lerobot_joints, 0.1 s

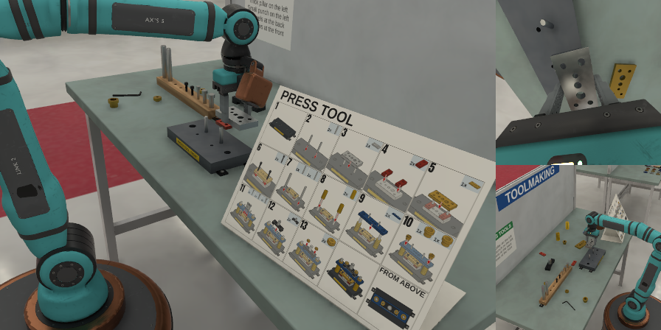R joints 37 -14 111 0 82 77, 426 -275 980, 0 -1 -100, 92 -40 0, 56. Base. Camera -460 -871 1418, 74 47 -48, 54 -84 3
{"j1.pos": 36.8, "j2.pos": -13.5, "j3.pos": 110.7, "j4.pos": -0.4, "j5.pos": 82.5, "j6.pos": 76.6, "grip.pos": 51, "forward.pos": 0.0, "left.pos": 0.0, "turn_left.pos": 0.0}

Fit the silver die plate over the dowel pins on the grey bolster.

{"j1.pos": 31.2, "j2.pos": -17.9, "j3.pos": 114.2, "j4.pos": -0.2, "j5.pos": 83.6, "j6.pos": 82.5, "grip.pos": 41, "forward.pos": -0.2, "left.pos": -0.1, "turn_left.pos": 0.0}
